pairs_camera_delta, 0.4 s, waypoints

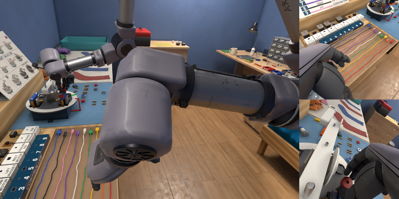R -455 -56 969, -15 86 48, 9 -47 88, 25, tips 14 25 124, 22 66 125, 5 65 125, -12 41 58, -27 39 53. L -46 130 393, 34 52 78, 94 -15 -30, 96, tips 15 12 123, 26 -105 124, 5 -106 125, -16 -106 122, -40 -102 103. Base. Camera 568, 5 -89 -46

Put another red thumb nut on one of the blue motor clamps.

R: position x=+2 y=+3 z=+1 rotation rx=+7.1 ry=-39.5 rz=-19.1 grip=-9 thumb thumb_x=+2 thumb_y=+8 thumb_z=-1 index index_x=+0 index_y=-3 index_z=+0 middle middle_x=+0 middle_y=-2 middle_z=+0 ring ring_x=+0 ring_y=-1 ring_z=+8 little little_x=+0 little_y=-1 little_z=+6 | L: position x=+0 y=+0 z=+1 | base forward=+0 left=+0 turn_left=+0.0
